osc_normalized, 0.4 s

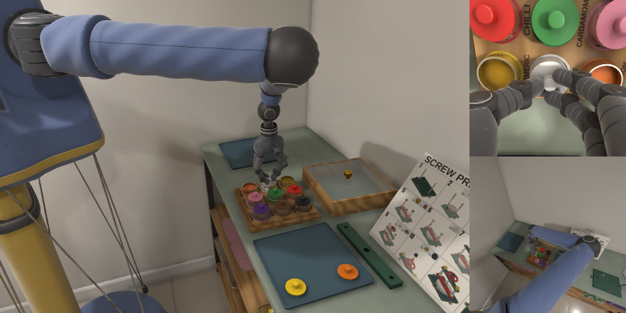R 650 -385 76, 0 0 -100, -90 44 0, 4, tips 0 -16 176, 15 15 177, -15 6 177. Camera -100 -1162 749, 53 70 -47, 77 -63 -6

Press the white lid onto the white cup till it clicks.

[-0.005, 0.003, -0.057, 0.000, 0.000, 0.000, 1.00, 0.000, 0.018, -0.003, 0.000, -0.008, -0.003, 0.000, -0.009, 0.000]
